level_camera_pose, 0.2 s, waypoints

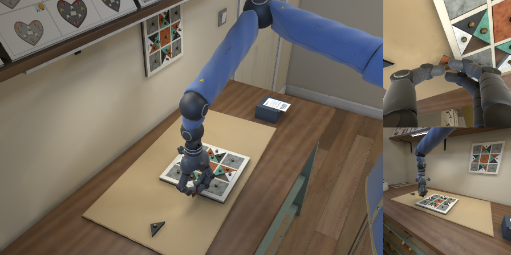R 13 942 920, 6 100 -3, 80 -3 60, 2, tips 0 -16 159, 15 11 161, -15 6 159. Base. Camera 1004, 0 58 81, 100 1 0
R503735480506600497580497560002t500500500i500500500m500500500 B500500500

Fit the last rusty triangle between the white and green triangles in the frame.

R508735491507600496577497564000t500504498i500494497m500501500
